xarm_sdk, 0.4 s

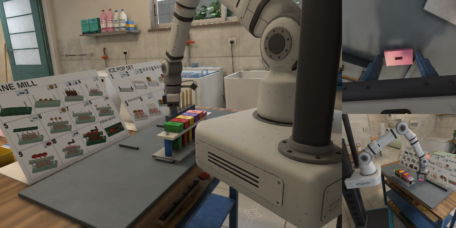R 609 -23 855, 0 -1 -100, -82 57 0, 65. Base. Camera -287 516 1171, 83 -49 -26, -52 -86 -5
arm.set_servo_cartesian([608.6, -23.5, 855.2, -179.9, -0.4, -124.7])
arm.set_gripper_position(500)
base.move(0.0, 0.0, 0.0)

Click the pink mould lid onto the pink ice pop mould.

arm.set_servo_cartesian([608.3, -23.4, 855.2, -179.9, -0.4, -124.7])
arm.set_gripper_position(340)
